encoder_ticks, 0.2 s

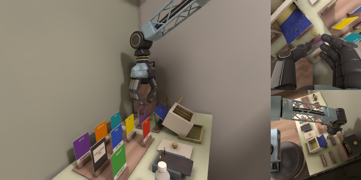R joints 3 25 2 93 7 67 -62, 710 9 150, -9 12 -99, 54 84 5, 24, tips 0 -25 176, 30 23 178, 0 23 178, -30 23 178. Torso joints 236. Base. Camera 329 571 386, 59 -76 -27, -80 -60 -6
2087,2334,2068,3111,2123,2813,1338,24,0,-25,176,30,23,178,0,23,178,-30,23,178,236,0,0,2048

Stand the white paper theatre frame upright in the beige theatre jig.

2100,2343,2090,3095,2111,2847,1250,25,0,-25,176,30,23,178,0,23,178,-30,23,178,236,0,0,2048
